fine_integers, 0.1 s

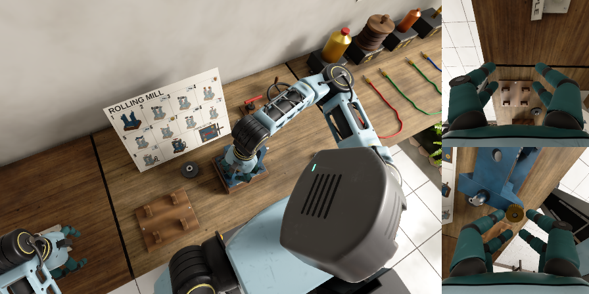R 271 20 234, -5 7 -100, -87 -50 0, 32, tips 18 -24 131, 19 24 131, -19 13 128, -19 -12 128. L 267 534 200, 0 0 -100, 100 1 0, 61, tips 19 39 131, 19 -39 131, -19 -39 131, -19 39 131. Base. Camera 104 183 915, 35 -21 -91, -44 -90 4
27067,2022,23388,-26850,15520,1165,3197,1838,-2387,13106,1857,2430,13132,-1857,1320,12817,-1857,-1185,12782,26731,53434,20023,22093,22306,-39,6143,1873,3887,13103,1857,-3876,13104,-1857,-3857,13099,-1857,3892,13137,0,0,0

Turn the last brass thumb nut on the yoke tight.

27135,1945,23392,-26825,15535,1186,3743,1849,-2735,13056,1857,2592,13153,-1857,2367,13068,-1857,-2250,12987,26789,53343,20067,22099,22302,-20,6164,1872,3897,13141,1857,-3853,13084,-1857,-3809,13044,-1857,3923,13136,7,-14,-3
